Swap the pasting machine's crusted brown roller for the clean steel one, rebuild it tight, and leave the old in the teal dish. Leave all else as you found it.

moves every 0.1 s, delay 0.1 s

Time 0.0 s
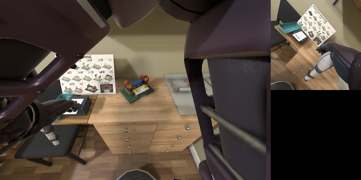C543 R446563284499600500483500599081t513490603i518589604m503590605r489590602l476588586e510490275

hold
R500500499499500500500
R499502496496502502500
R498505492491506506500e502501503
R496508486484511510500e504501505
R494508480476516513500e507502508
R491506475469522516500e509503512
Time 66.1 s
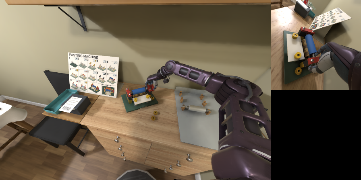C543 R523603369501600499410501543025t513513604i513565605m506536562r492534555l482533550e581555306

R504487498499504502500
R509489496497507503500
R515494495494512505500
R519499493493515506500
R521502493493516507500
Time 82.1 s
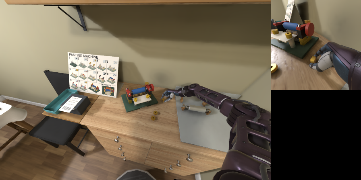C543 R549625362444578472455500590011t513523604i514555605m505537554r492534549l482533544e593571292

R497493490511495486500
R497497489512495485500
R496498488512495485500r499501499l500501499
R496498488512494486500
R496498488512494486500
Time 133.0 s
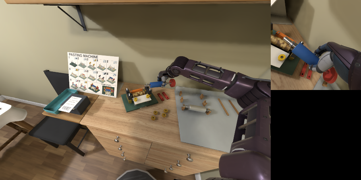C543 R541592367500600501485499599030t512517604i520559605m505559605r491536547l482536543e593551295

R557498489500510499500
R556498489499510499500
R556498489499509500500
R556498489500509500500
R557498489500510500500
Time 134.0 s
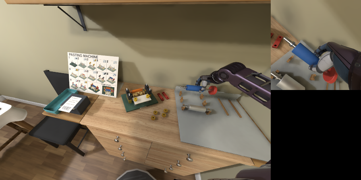C543 R598595357500600500519500598030t512517604i520559605m505559605r491536547l482536543e609554268

R512537497
R504533499
R500524499
R498514499
R498507499
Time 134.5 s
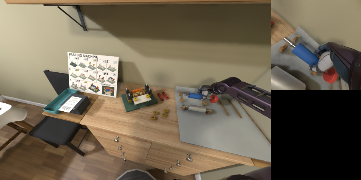C543 R605612356500600500522500598030t512517604i520559605m505559605r491536547l482536543e609557267

hold
hold
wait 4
R498498500
hold
hold
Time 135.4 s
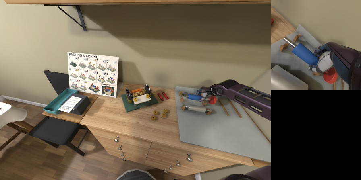C543 R605614356500600500522500598030t512517604i520559605m505559605r491536547l482536543e609557267

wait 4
R497502498500501499500
R497507498500502498500
R497510498
R498509499
R498508499e500499503
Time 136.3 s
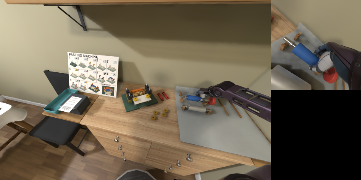C543 R605617356501600500524500597030t512517604i520559605m505559605r491536547l482536543e609557268

R499507499t502523493i499490497m499489496e499499503
R499504499t501508499i500496499m500496499e500499502
Rt500499500i500501500m500501500e500500501
Rt500497500i500503500m500503500
Rt500495500i500505500m500505500
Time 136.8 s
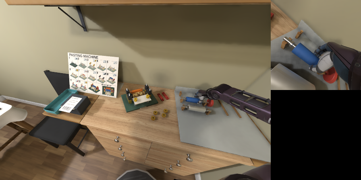C543 R605621356502600500524499597032t512515605i520560605m505560605r491536547l482536543e608558269

Rt500488499i500514500m500514500r500499503l500499503
Rt500491500i500511500m500511500l501498504
Rt500495500i500506500m500506500r500499506l501497504
Rr500499504l500499503
Rt500501500r500500503l500500503
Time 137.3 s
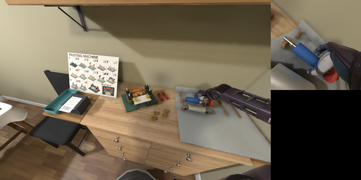C543 R605621356501600500524500597056t512505604i520573605m505573605r491535551l482533546e608558269

Rr500500502
hold
Rr500500501l500500501
Rr500500501
R498496500
R498492499
R499483499
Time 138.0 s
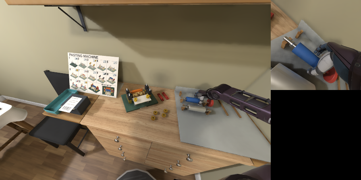C543 R605620356501600500524500597055t512505604i520573605m505573605r491534555l482533550e608558269

R499473499
R494463500
R485456501
R472458501500497500500
R459468502500494500500
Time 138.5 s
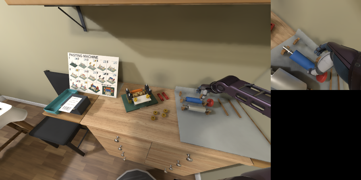C543 R602606356501600500524499597055t512506604i520573605m505573605r491534555l482533550e609556267

R449481503500492500500
R444491504499491500500
R443497504499492500500
R443500503500492501500
R443500503500492501500
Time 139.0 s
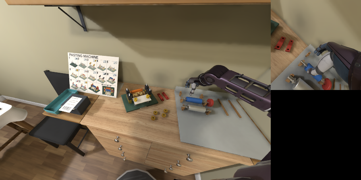C543 R579597357502600500511500599055t512506604i520573605m505573605r491534555l482533550e607555274

R443500503500492500500
R443500503500492500500
R442500503500492500500
R443500503499492501500
R443500503500492501500
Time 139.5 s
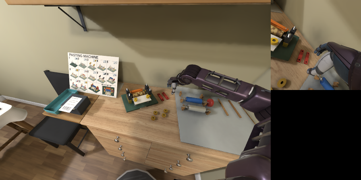C543 R550597359501600501498499600055t512506604i520573605m505573605r491534555l482533550e599555288

R443500503500492500500
R442499502500492500500
R443499503500492500500
R443499503500492501500
R443500503500492501500
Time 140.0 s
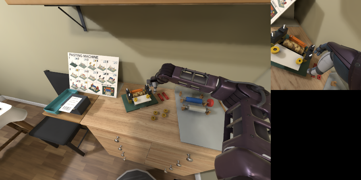C543 R522597361501600500484500599055t512506604i520573605m505573605r491534555l482533550e584557303

R443500502500492501500
R446500502501493500500
R451499501501494500500
R459500501500494500500
R468500501500495501500
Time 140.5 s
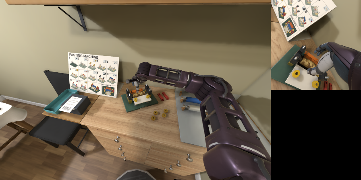C543 R495597362501600500472500596055t512506604i520573605m505573605r491534555l482533550e565558315

R478502500
R486504500501499500500
R493504499501499500500
R497502499
hold
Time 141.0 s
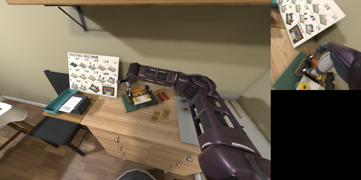C543 R485599363500600500467500594055t512506604i520573605m505573605r491534555l482533550e557559317

hold
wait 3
R500500498
hold
hold
hold
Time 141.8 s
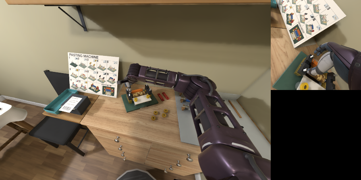C543 R485599363500600500467500594055t512506604i520573605m505573605r491534555l482533550e557560317

hold
Rt500498500i499503500m500496499
Rt500494501i497508501m499482492
Rt500488500i494513500m499470477
Rt500487498i494512498m500471467
Rt501491498m501484468
hold
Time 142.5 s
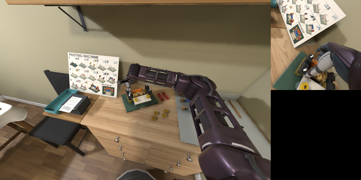C543 R485599363500600500467500594057t512494605i515586605m504542582r491534555l482533550e557560317

Rm500499493
Rt500499500m500499498
hold
hold
R499504499
R499509499e500500500
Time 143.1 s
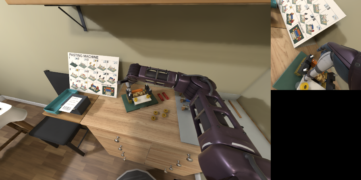C543 R485599363500600500467500594061t513489603i513589604m505536563r491534555l482533550e557560317

R499516500e500499500
R500520500e500501500
R500520500
R500517499499500500500
R499512499
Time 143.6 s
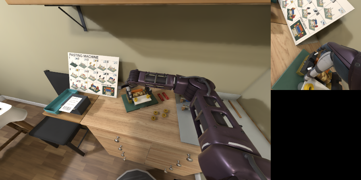C543 R486608363500600500467500594061t513489603i513589604m505536563r491534555l482533550e557561317

R499509498
hold
R499501499
R499500499
Rt500511501i500490501
Rt500512501
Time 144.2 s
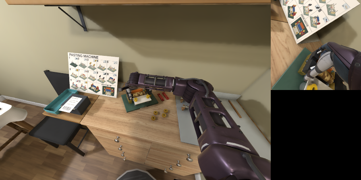C543 R485611363500600500467500594060t513490603i513588604m505536563r491534555l482533550e557563317

Rt500507501i500492501
Ri500494501m500500499
Rt500510502i500488502m500500498r500500498l501500499
Rt500518502i500482502m500500497l501500498
Rt500519502r500500498
Rm500500497r500500498l501500498
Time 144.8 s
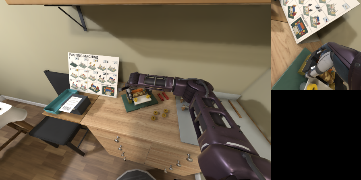C543 R485611363500600500467500594050t513496604i513581605m505536561r491534554l482533549e557563317

Ri501482501r500500498l501500498
Rt501517502m500500497r500500498
Rr500500498l500500498
R499499499m500500497r500500498l500500498
R499495499
R499489499m500500498r500501498l500500498
R499478499
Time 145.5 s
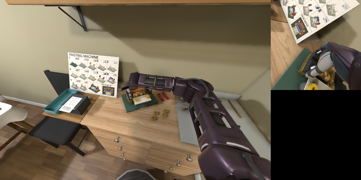C543 R485611363500600500467500594050t513496605i513580605m505536555r492534550l482533545e557563317

R499469498m500501498r500501498l500501499
R496461496
R492460492500502500500
R478471481500508500500e480453503
R466487469500514499500e465445503
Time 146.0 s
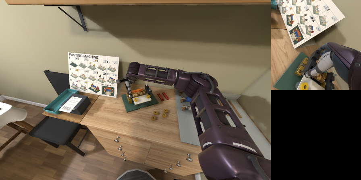C543 R484596362500600500468500595050t513496605i513581605m505537553r492535547l482534543e556555317

R461501463500518499500e453452501
R463511464500518499500e449468499
R471525472500514500500e453478497
R480537480500508500500e462496499
R489546489e476513502
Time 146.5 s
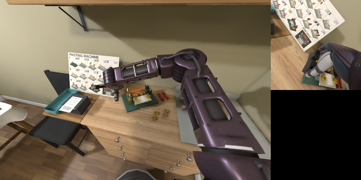C543 R468597347500600500493500600050t513496605i513581605m505537553r492535547l482534543e535535318

R496547495499501500500
R499542498
R500534499
R500524498
R499517498501500500500
